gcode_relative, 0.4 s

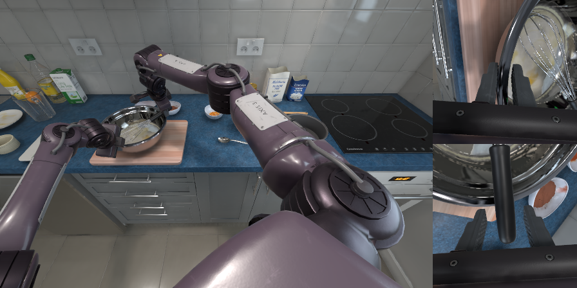R 747 -366 154, 39 -24 -89, 89 -14 43, 44. L 722 -133 110, 50 -28 -82, 53 -65 55, 16. Camera 116 -60 609, 49 -50 -72, -71 -70 0

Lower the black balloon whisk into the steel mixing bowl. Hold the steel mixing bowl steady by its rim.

T1 G91 G1 X-36.5 Y-0.7 Z40.0 A1.8 B-0.5 C1.2 S44.4
T2 G91 G1 X0.2 Y0.3 Z0.0 A0.0 B0.0 C0.0 S54.2
